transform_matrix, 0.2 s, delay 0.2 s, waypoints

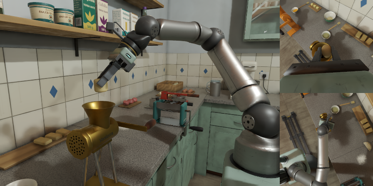R 500 269 339, 46 50 -73, 74 -68 0, 31. Camera 138 725 419, 44 -88 -20, -89 -45 0
matrix: 0.496 0.735 0.462 0.500 0.538 -0.678 0.501 0.269 0.681 0.000 -0.732 0.339; gripper: 0.031

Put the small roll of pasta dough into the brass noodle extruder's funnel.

matrix: 0.480 0.752 0.451 0.487 0.545 -0.659 0.518 0.299 0.687 -0.003 -0.727 0.336; gripper: 0.030
